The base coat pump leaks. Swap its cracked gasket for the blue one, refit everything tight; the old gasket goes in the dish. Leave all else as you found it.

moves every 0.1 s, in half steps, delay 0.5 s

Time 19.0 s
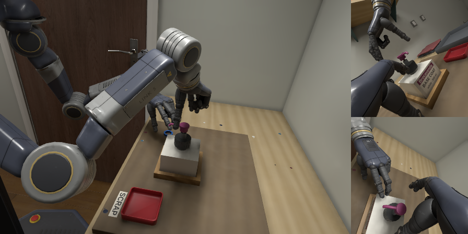C531 R516578382500600500548500588096t515488623i524605624m506606625r490540566l479539560e459569315 L501603405532582453453557567096t515512623i523394624m506394625r490460566l479461560e408614454

R496530499t500512501i500485501m500488500 L511522481500502500500
R496534499i500486500m500488500 L511526478
R496534499500498500500t500513500i500489500m500488500 L509526484
R496528499t500512500i500488500m500488500 L504526491
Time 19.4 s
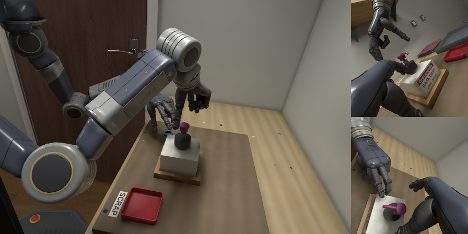C531 R516577382500600500548500588096t515488623i524605624m506606625r490540566l479539560e460569315 L500603405532582453453557567096t515512623i523394624m506394625r490460566l479461560e408614454

R497518500t500513500i500487500m500488500 L499522494
Rt500513500i500488500m500488500 L497522498
Rt500511500i500488500m500488500 L497524500
R498500499t500510500i500488500m500488500 L498520499i501502501
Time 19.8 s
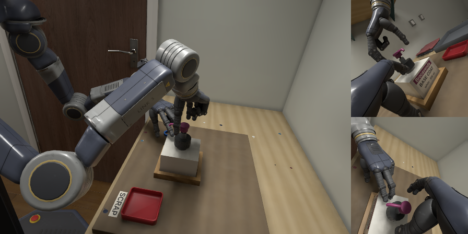C531 R516584382500600500548500588078t515499624i524590625m506594625r490540566l479539560e458573314 L503607401532582452454557568096t515512623i523394624m506394625r490460566l479461560e409614453

Rt500509500i500488500m500488500 L500516497i501505502m501506502
Rt500510500i500494500m500488500 Lm501507502
Rt500510500i500496500m500495500 Li500507503m500508503
Rt500504500m500496500 Li500508503m500509503
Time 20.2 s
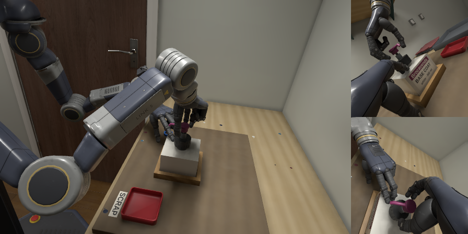C531 R516587382500600500548500588046t515515624i524574625m506579625r490540566l479539560e457576314 L503611401533581452454558567096t515512623i523391623m506390624r490460566l479461560e407615452

Rm500499500 Li500509503m500510503
Rt501512496i499493498m500492497r500500499l500500499 Lm500511502
Rt502524491i498487495m500486494r500500497l500500497 Li499509503m499512502
R500500497t503528489i497486495m499485493 Li499510503
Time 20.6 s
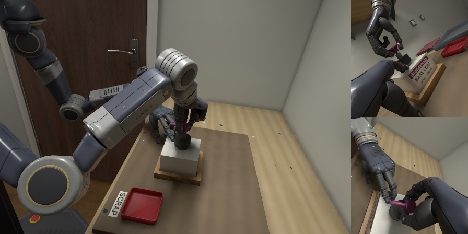C531 R516587382500600500548500588021t515527624i524562626m506564626r490540566l479539560e457576314 L503612401534580451455560566096t515512623i524390623m507389624r490460566l479461560e406616452

R502500497t502524490i498488495r500500497l501500497 Lm499512503
Rt502523491i498487495m499485493r500500497 Li500510504m500512503
Rt502522492m500486494r500500497l501501498 Li500511504m500513503
Rt501521493i497488496r500500497l500500498
Rt500519493i497489496m500488495r500500497l500500498 Lm500514502
